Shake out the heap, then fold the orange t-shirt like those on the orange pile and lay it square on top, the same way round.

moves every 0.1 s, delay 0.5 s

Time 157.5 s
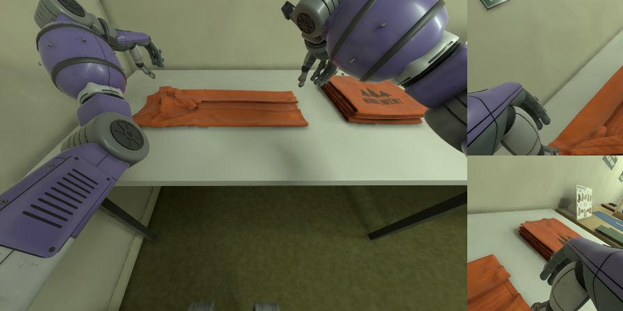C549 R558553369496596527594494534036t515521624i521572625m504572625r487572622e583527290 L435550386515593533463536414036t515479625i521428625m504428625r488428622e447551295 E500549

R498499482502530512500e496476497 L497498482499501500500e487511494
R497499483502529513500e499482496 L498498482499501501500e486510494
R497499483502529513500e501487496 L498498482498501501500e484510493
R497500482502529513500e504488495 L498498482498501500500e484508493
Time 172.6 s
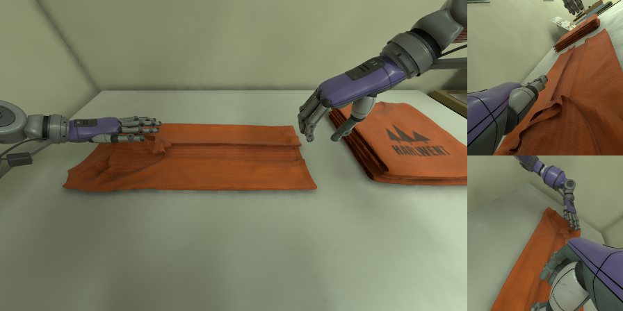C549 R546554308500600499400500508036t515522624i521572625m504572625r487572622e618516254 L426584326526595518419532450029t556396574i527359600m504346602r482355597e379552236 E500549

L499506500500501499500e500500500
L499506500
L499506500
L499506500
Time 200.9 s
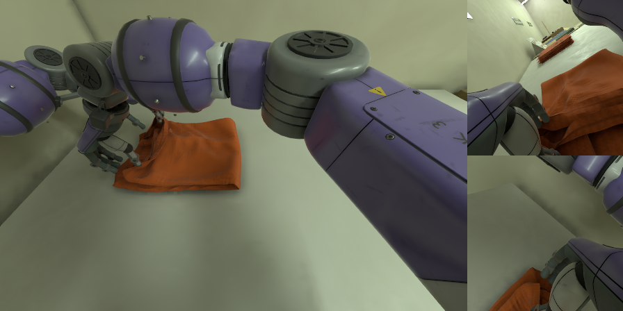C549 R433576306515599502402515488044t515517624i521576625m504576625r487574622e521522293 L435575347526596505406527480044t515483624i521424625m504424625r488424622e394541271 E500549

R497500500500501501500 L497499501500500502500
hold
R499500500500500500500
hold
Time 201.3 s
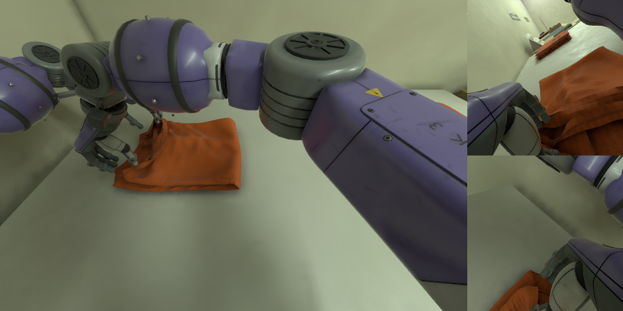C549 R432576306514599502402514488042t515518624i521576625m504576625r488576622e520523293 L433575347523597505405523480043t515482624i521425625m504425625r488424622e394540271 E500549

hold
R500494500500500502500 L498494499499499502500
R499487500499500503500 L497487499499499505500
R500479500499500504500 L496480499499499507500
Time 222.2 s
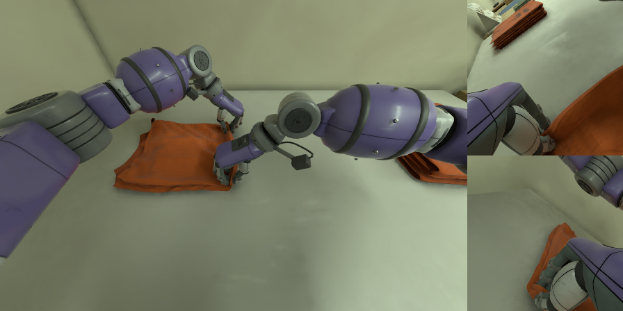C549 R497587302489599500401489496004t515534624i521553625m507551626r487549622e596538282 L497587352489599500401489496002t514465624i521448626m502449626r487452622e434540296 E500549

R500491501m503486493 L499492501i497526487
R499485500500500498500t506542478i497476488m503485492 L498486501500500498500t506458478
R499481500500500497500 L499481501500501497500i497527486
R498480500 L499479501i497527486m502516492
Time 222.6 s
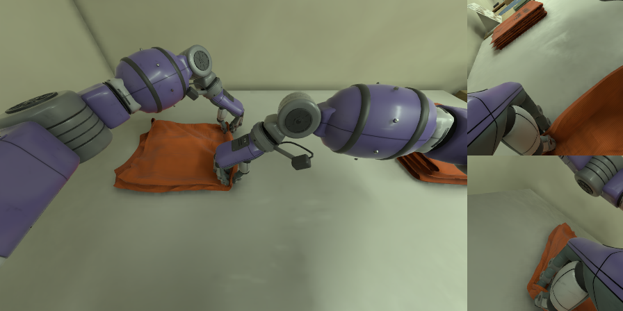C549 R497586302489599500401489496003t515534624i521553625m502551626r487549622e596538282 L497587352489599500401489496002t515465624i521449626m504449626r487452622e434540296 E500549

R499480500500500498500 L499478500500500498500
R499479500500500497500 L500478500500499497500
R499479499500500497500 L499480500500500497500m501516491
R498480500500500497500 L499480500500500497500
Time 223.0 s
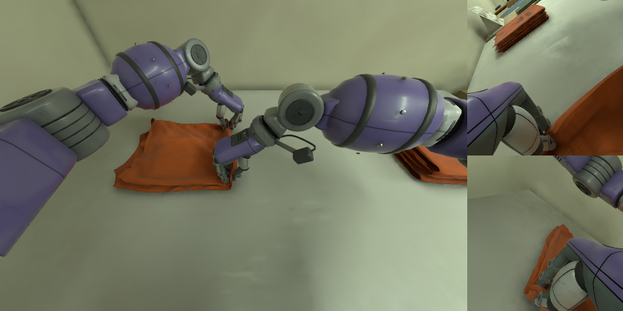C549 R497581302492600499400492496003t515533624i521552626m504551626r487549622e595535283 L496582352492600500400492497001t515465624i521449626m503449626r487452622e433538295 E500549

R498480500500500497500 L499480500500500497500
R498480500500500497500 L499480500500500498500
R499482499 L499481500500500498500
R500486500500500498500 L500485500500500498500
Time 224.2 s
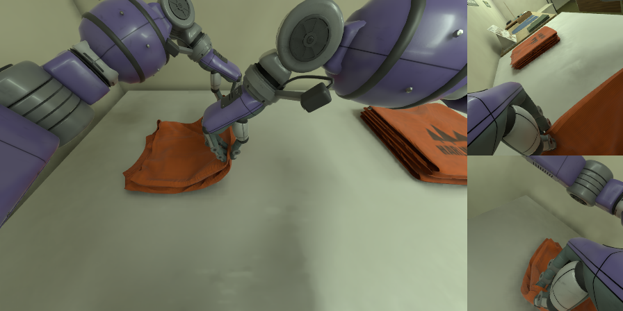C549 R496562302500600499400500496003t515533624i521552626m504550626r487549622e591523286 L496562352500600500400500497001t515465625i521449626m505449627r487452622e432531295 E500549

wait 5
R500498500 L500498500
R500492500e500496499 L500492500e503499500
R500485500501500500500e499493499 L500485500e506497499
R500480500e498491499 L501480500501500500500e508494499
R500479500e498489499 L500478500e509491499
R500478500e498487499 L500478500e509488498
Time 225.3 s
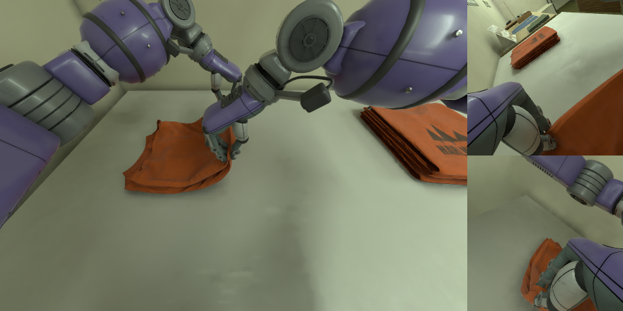C549 R496562302500600499400500496003t515533624i521552626m504550626r487549622e591523286 L496562352500600500400500497001t515465625i521449626m505449627r487452622e432531295 E500549

R500477500e498485498 L500478500e508484498
R500478500e498484498 L501479500e507483498
R500481500e499484498 L500480500e506484498
R500482500e499485498 L500481500e506484498
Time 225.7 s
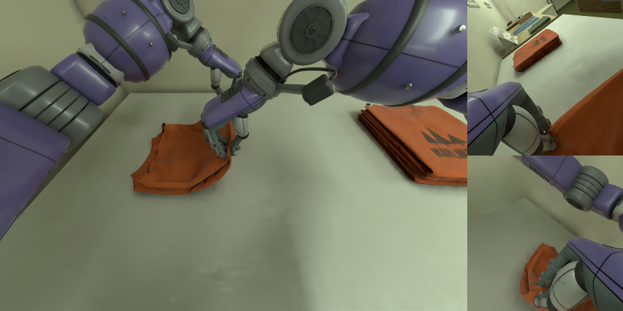C549 R496559303500600500400500496003t515533624i521552626m504550626r487549622e590525287 L496559353500600501400500497001t515465625i521449626m505449627r487452622e435534296 E500549

R500481500e499485498 L500482500e505483498
R500480500e499484498 L500481500e505483498
R500481500e499484498 L500481500e506484497
R500482500e499484498 L501481500e506483497
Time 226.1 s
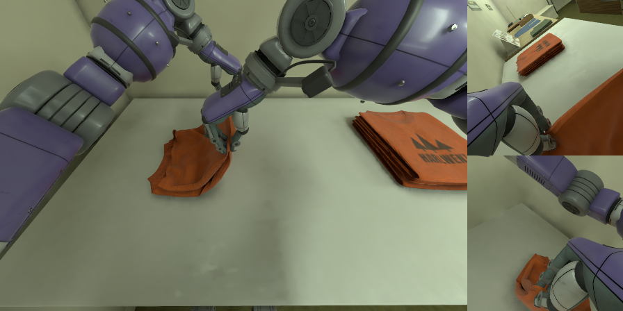C549 R496559305500600500400500496003t515533624i521552626m504550626r487549622e589527288 L496559355500600501400500497001t515465625i521449626m505449627r487452622e437536297 E500549

R500482500e499484497 L501481500e505482497
R500481499501500500500e499484497 L500481500e505482497
R500482500e499484497 L499482500e505482497
R500482500e498484497 L500482500e506481497
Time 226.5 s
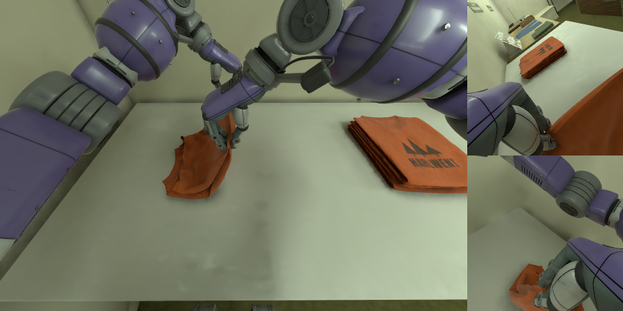C549 R496558307500600500400500496003t515533624i521552626m504550626r487549622e589528289 L496558357500600501400500497001t515465625i521449626m505449627r487452622e440536298 E500549

R500481500e498483497 L500482500e507481496
R500481500e498483496 L500481501e508480496
R500482500e498484496 L500482501e509479496
R500486500499500500500e497486496 L500487500e509481495
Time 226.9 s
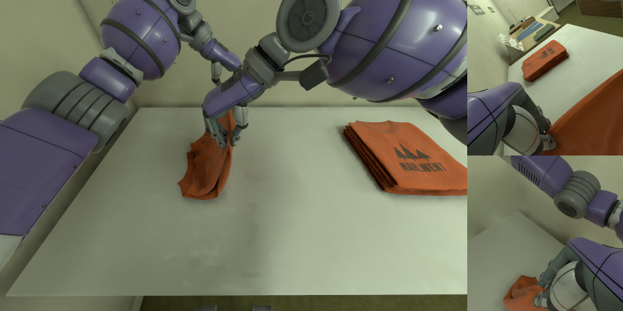C549 R496558309500600501400500496003t515533624i521552626m504550626r487549622e588529290 L496558359500600501400500497001t516465625i521449626m505449627r487452622e443536299 E500549

R500490500e498488495 L500492500e509483494
R500497500e498496497 L500499500499500500500e508492496
R500501500
hold
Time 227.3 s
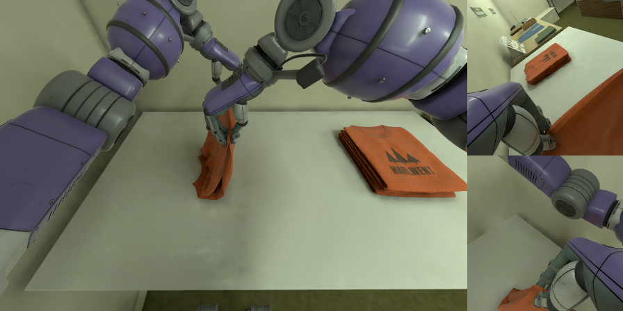C549 R496559311500600501400500496003t515533624i521552626m504550626r487549622e587530291 L496559362500600501400500497001t516465625i521449626m505449627r487452622e446536300 E500549

R500497500500500500500
hold
hold
L500499500
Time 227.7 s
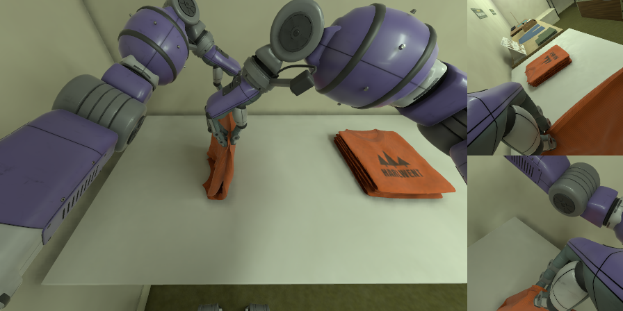C549 R496564314500600500400500496003t515533624i521552626m504550626r487549622e587534292 L496564364500600500400500497001t516465625i521449626m505449627r487452622e449538301 E500549

hold
hold
hold
hold
hold
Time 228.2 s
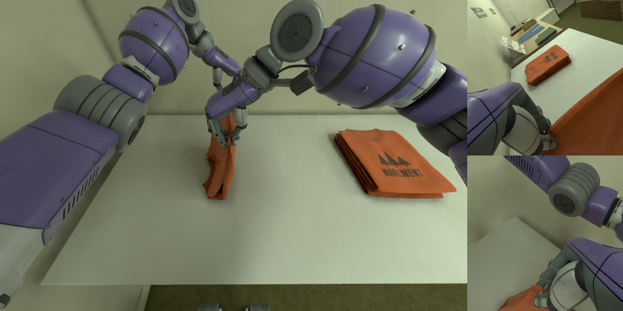C549 R496563314500600500400500496003t515533624i521552626m504550626r487549622e587534292 L496563364500600500400500497001t516465625i521449626m505449627r487452622e449538301 E500549

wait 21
R500493500 L500493500
R500486500500499499500 L499484500500499499500
R502476500500497498500 L497474500501496498500
R504470501501494497500 L494469501501494498500
R507471502501491495500 L491471501500491497500
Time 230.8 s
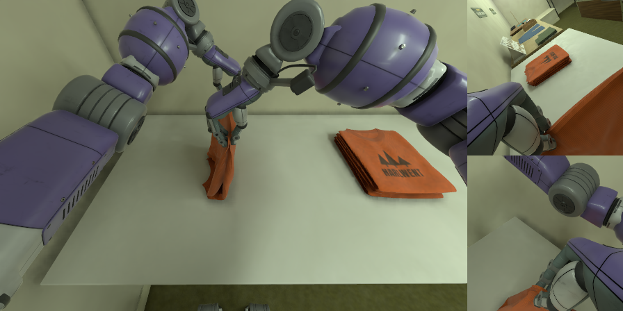C549 R496563314500600500400500496003t515533624i521552626m504550626r487549622e587534292 L496563364500600500400500497001t516465625i521449626m505449627r487452622e449538301 E500549

R509476504501489494500 L490476502500489496500
R509482506501488493500t505543478 L488483503501487496500
R510486507501487493500 L488486503501487496500
R510489507502487493500 L488489502501487496500
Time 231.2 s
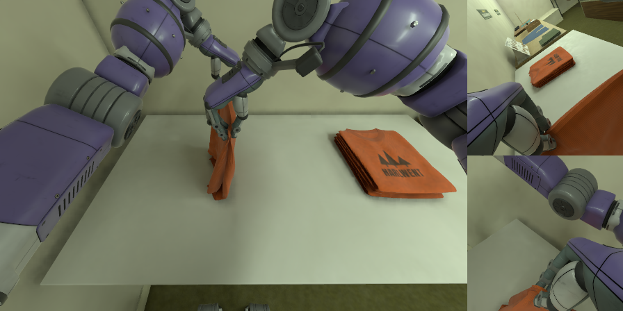C549 R497554314502600500400502492003t515533625i521552626m504550626r487549622e585529293 L495554364502600501400502492001t515465625i521449626m505449627r487452622e448534301 E500549

R510490508502487493500i497476488m501485492 L489490502501487496500
R510491509503487492500 L490491502501487496500
R510493510503487492500 L490492502502487496500
R509494511504488492500t504544477m501485492 L490494503502488496500
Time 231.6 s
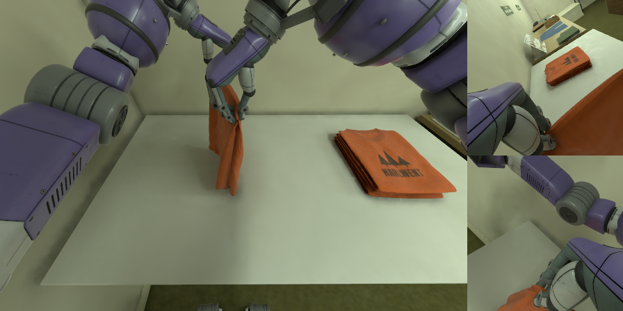C549 R501546316511599503404511475003t516533625i521552626m504550626r487548622e580523295 L491546365507600503404508475001t515465625i521449626m505449627r487452622e442535301 E500549

R509494511504488492500 L490494503502488496500
R509494512505488492500i497476488e490485500 L491494503502488497500
R509494513505488492500i497475487e493480497 L492494503502488496500
R508495513506489492500e491479498 L492495503503489496500
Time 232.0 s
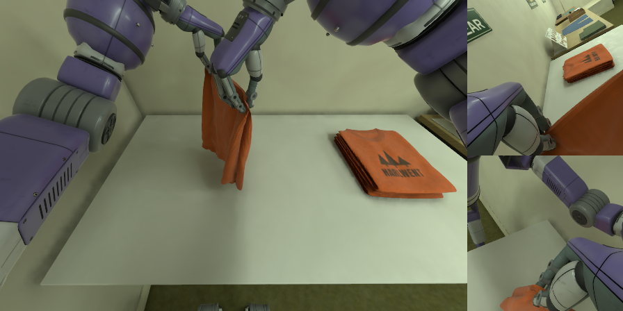C549 R505543319519598508411521460003t517533625i522552626m505550626r487548622e576520296 L487542366512599506409513460001t515465625i521449626m505449627r487452622e437538300 E500549

R507496514506489493500e493480497 L492496503503489497500
R508496515507488493500e492481497 L492495503503488497500
R508495515507488493500e493482496 L493495503503488497500
R508497515507489493500e493488498 L494498503503489497500
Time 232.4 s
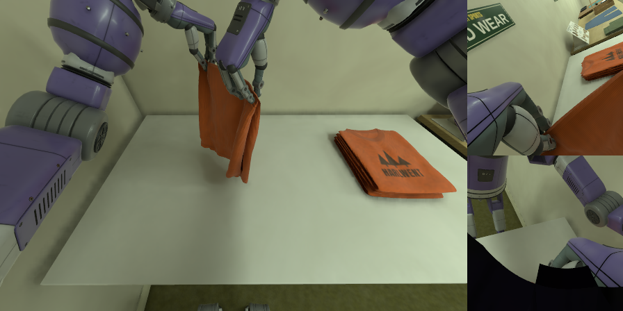C549 R510540326528594519423534446002t517533625i521552626m503549626r487548621e570513297 L483540368516598512420520443001t515465624i521449626m505449628r487452622e431543298 E500549

R507497516507489493500e493487497 L494496503503489497500
R507497517507488494500e495485495 L495496503503488497500
R508497518508488494500e496490497 L495496503503488497500
R508496518508488495500e499496498 L495496502504488498500
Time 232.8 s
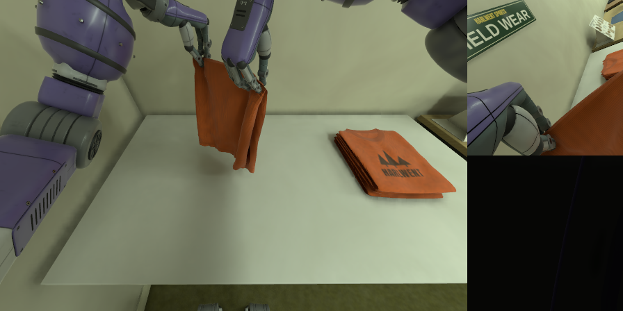C549 R514538332533588533437547438002t518533625i521552626m503548626r487548621e567505295 L480538369518597519432526432001t515465624i521449626m505449628r487452622e427546296 E500549

R507496519508488495500 L495496503504488498500
R507497520508489495500 L496497503504488498500
R506497520509489496500 L496496503504488498500
R507498521509488496500 L497497503503488498500
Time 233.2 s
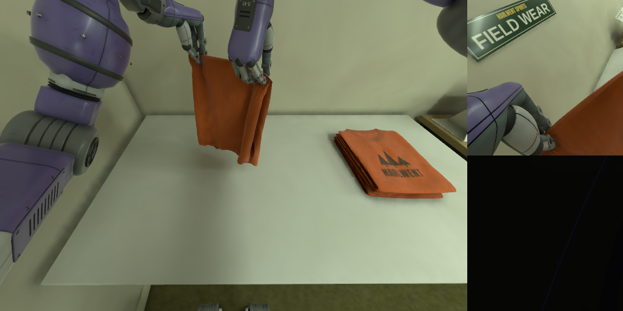C549 R517537340534581547453558434002t518533625i521552626m503548626r487548621e565500294 L477536371518595526445532423001t515465624i521449626m505449628r487452622e425548295 E500549

R507498522509488497500 L498497504503489499500
R506498523509488497500 L498497505504489499500
R506498524509488497500 L498497506504488499500
R506498525509488497500 L499498507504488499500
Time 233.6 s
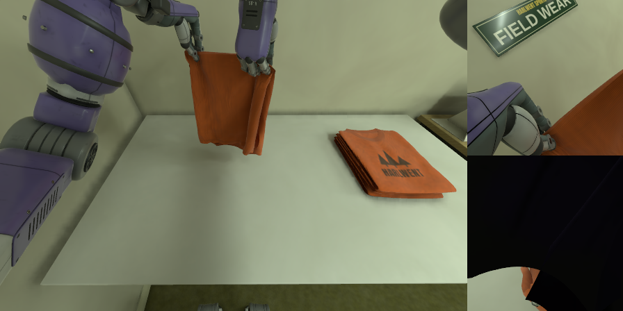C549 R519535349530573561468568434002t519533625i521552626m503548626r487548621e564500294 L475535372516593535460538416001t515465624i521449626m505449628r487452622e424551293 E500549

R506498527509488498500 L500498508505488499500
R505499529509488499500 L500498509505488499500
R505499531509488499500 L501498511505488500500
R504499532509489499500 L501498513504488500500
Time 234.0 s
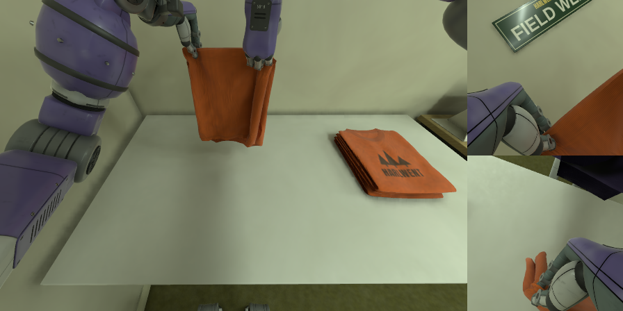C549 R522534359521563574483577439001t519533625i521552626m503547625r487548621e565500294 L474534374511590541475543413001t515465624i521449626m505449628r487452622e425552294 E500549

R504499532509490499500 L502499513504489500500
R503500527508491500500 L502499512504491500500
R502500519505494500500 L501499509503494500500
R501499510503497500500 L501499505
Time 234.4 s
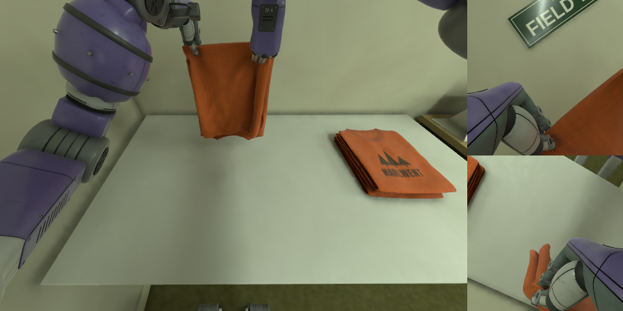C549 R523533372508553584495585447001t519533625i521552626m503547625r487548621e566502294 L474533379504587549491549413001t515465624i521449626m505449628r487452623e429552295 E500549

R500499503
hold
hold
hold
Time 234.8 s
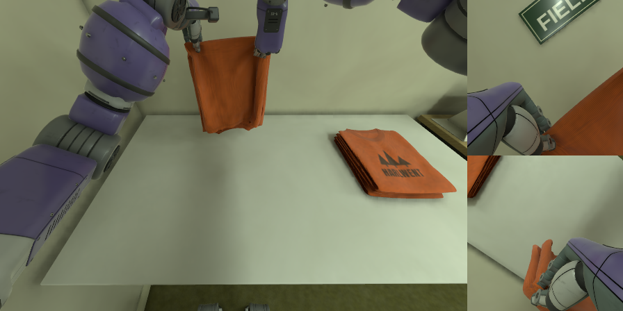C549 R524533382499545589501589455001t520534625i521552626m503547625r487548621e565504295 L474532383499585553502553415001t515465624i521449626m505449628r487452623e433552296 E500549

hold
hold
hold
hold
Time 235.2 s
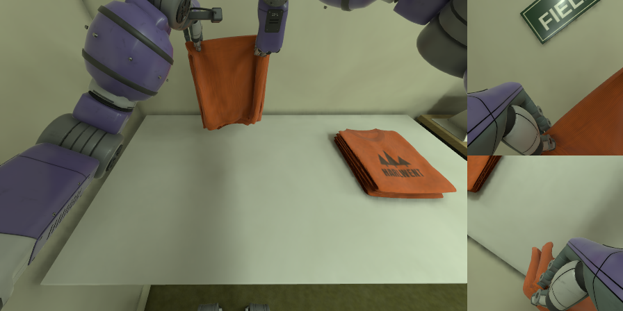C549 R524532384497544590502590456001t520534625i521552626m503547625r487548621e565505296 L475532384498585553503553415001t515465624i521449626m505449628r487452623e434551297 E500549

hold
hold
hold
hold
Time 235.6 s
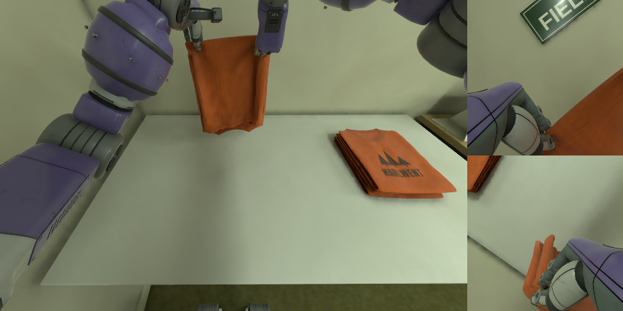C549 R524532384497544590501590456001t520534625i521552626m503547625r487548621e565505296 L475532384498585553503553415001t515465624i521449626m505449628r487452623e434551296 E500549

hold
hold
hold
hold
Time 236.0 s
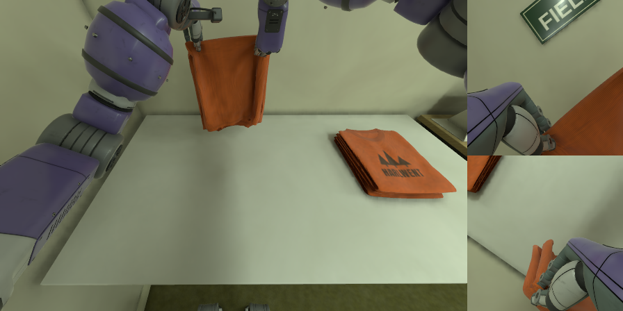C549 R524532384497544590501590456001t520534625i521552626m503547625r487548621e565505296 L475532384498585553503553415001t515465624i521449626m505449628r487452623e434551296 E500549

hold
hold
hold
hold
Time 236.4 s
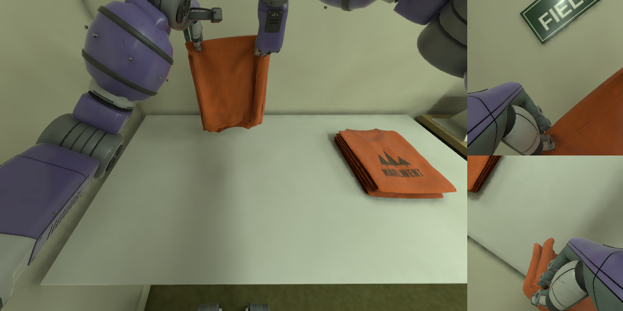C549 R524532384497544590501590456001t520534625i521552626m503547625r487548621e565505296 L475532384498585553503553415001t515465624i521449626m505449628r487452623e434551296 E500549

hold
hold
hold
B500499500
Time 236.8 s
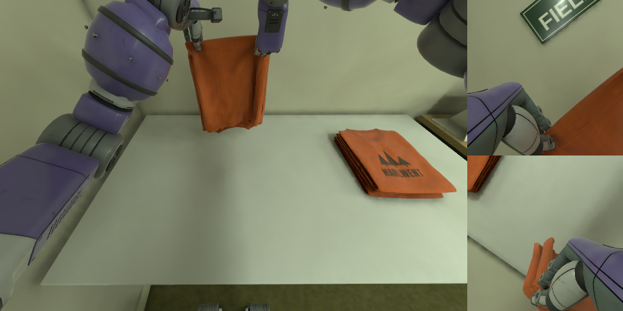C549 R524532384497544590501590456001t520534625i521552626m503547625r487548621e565505296 L475532384498585553503553415001t515465624i521449626m505449628r487452623e434551296 E500549

B500498500
B500496500
B500493500
B500490500
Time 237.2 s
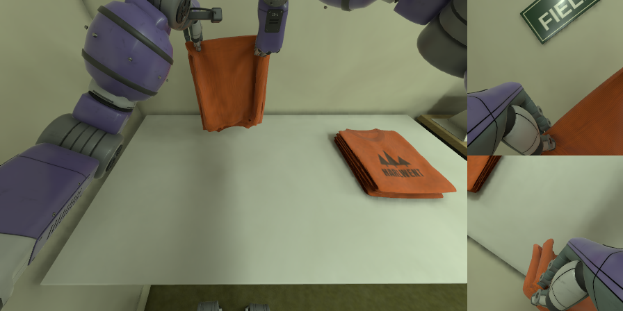C549 R524532384497544590501590456001t520534625i521552626m503547625r487548621e565505296 L475532384498585553503553415001t515465624i521449626m505449628r487452623e434551296 E500549

B500488500
B500486500
B500484500
B500482500
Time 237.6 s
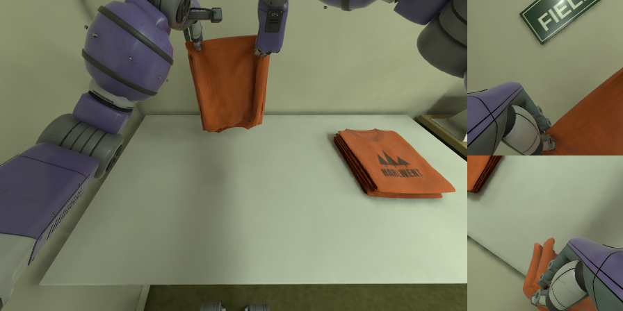C549 R524532384497544590502590456001t520534625i521552626m503547625r487548621e565505296 L475532384498585553503553415001t515465624i521449626m505449628r487452623e434551297 E500549

B500480501
B500478501
B500476500
B500474500
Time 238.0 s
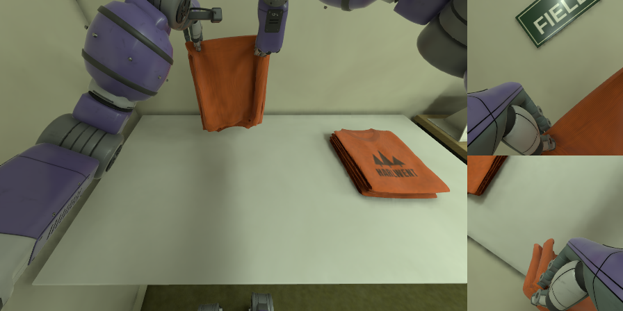C549 R524532384497544590502590456001t520534625i521552626m503547625r487548621e565505296 L475532384498585553503553415001t515465624i521449626m505449628r487452623e434551296 E500549

B500471500
B500470500
B500469500
B500467501
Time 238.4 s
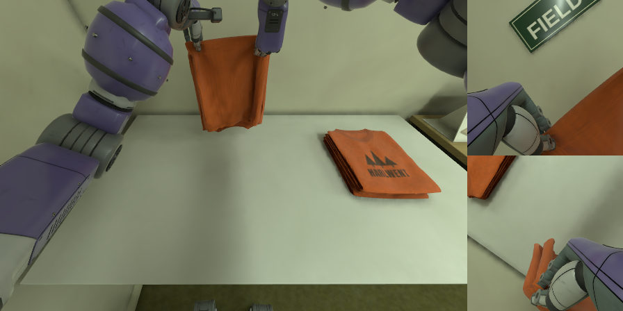C549 R524532384497544590502590456001t520534625i521552626m503547625r487548621e565505296 L475532384498585553503553415001t515465624i521449626m505449628r487452623e434551296 E500549

B500466501
B500464500
B500463500
B500461500
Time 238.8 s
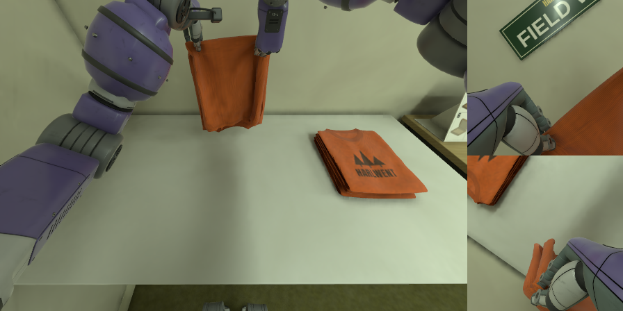C549 R524532384497544590501590456001t520534625i521552626m503547625r487548621e565505296 L475532384498585553503553415001t515465624i521449626m505449628r487452623e434551296 E500549

B500461501
B500460501
B500460500
B500459500
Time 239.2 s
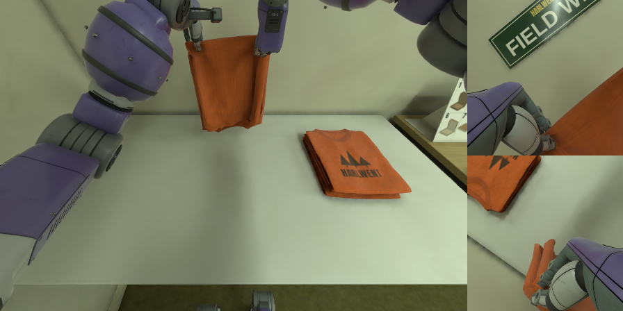C549 R524532384497544590502590456001t520534625i521552626m503547625r487548621e565505296 L475532384498585553503553415001t515465624i521449626m505449628r487452623e434551297 E500549

B500458500
B500458501
B500457501
B500458501
